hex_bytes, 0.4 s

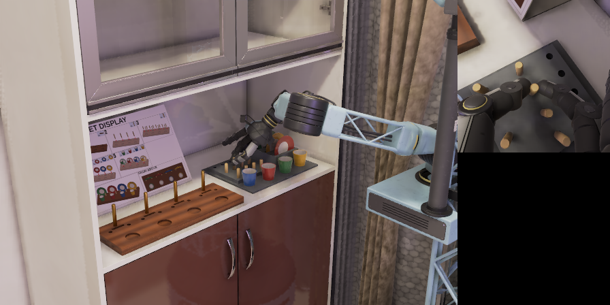R 14 904 2174, -67 74 -6, -15 -6 99, 6, tips 0 -15 176, 30 106 172, 0 14 178, -30 107 171. Camera 970, 0 37 93, 100 1 0

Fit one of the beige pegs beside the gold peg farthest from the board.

98C6507468B480E739FFF800800800800800800800800800800800800
